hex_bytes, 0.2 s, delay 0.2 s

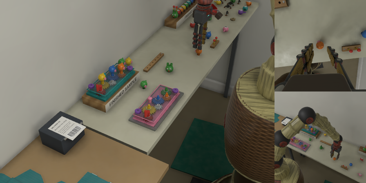R 290 859 1463, 1 100 0, 59 0 80, 46. Base. Camera 931, -1 62 78, 100 2 0

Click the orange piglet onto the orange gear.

8128058BB7F37F483CA6E800800800
